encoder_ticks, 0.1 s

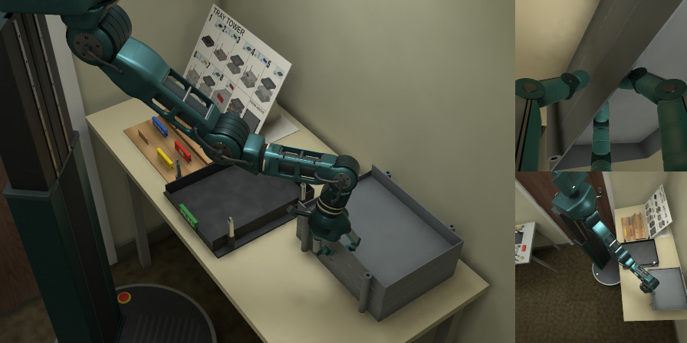R joints 8 42 45 -15 -102 -50, 598 -63 123, 25 22 -94, 72 61 33, 30, tips 0 -23 153, 20 12 152, -20 12 153. Torso joints 783. Base. Camera 513 -1141 1363, -7 73 -68, 99 10 0
2138,2530,2565,1875,892,1484,30,0,-23,153,20,12,152,-20,12,153,783,0,0,2048

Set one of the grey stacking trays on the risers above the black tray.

2139,2540,2507,1877,940,1497,30,0,-23,153,20,11,152,-20,12,153,783,0,0,2048
